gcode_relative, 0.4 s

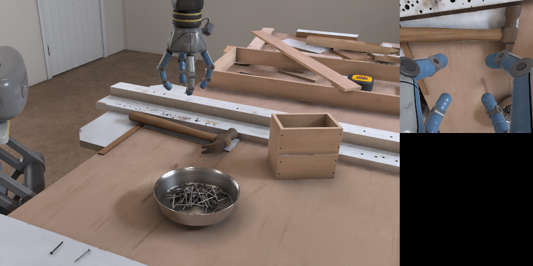R 457 -40 144, -1 1 -100, -13 -99 -1, 60, tips 0 -37 123, 37 0 123, 0 36 123, -37 0 123. Camera 175 -863 442, 32 84 -43, 94 -35 2

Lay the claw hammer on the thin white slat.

M2
